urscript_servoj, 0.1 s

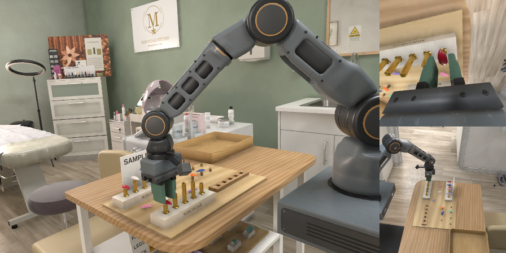R joints -40 39 97 0 45 -143, 429 314 81, -1 -1 -100, -5 100 -1, 24. Torso joints 518. Base. Camera -126 741 391, 71 -68 -19, -70 -71 -5
servoj([-0.7047, 0.6779, 1.6850, -0.0010, 0.7894, -2.4896])
rq_move(190)
set_torso([0.518])
set_base([0.000, 0.000, 0.0000])

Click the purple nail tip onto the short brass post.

servoj([-0.6881, 0.6089, 1.6841, 0.0001, 0.8596, -2.4198])
rq_move(182)
set_base([0.000, 0.000, -0.0001])
